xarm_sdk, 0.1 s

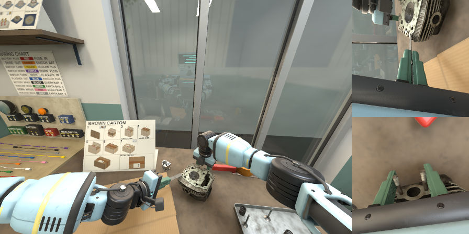R 664 -220 39, 1 1 -100, -74 -68 -2, 47. L 549 -19 136, 60 -66 -46, -31 34 -89, 1. Base. Head -7 23. Camera 204 -11 569, 91 -12 -39, -13 -99 0
right.set_servo_cartesian([663.7, -220.1, 38.7, -179.0, 0.1, -47.5])
right.set_gripper_position(361)
left.set_servo_cartesian([549.1, -18.9, 135.6, -117.1, 0.0, -137.8])
left.set_gripper_position(7)
base.move(0.0, 0.0, 0.0)
head.move(-7.4, 23.1)

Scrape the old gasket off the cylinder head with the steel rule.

right.set_servo_cartesian([664.2, -221.1, 38.7, -179.2, 0.1, -47.5])
right.set_gripper_position(283)
left.set_servo_cartesian([552.8, -25.0, 152.7, -120.4, -0.2, -138.1])
left.set_gripper_position(0)
base.move(0.0, 0.1, 0.0)
head.move(-7.3, 23.1)
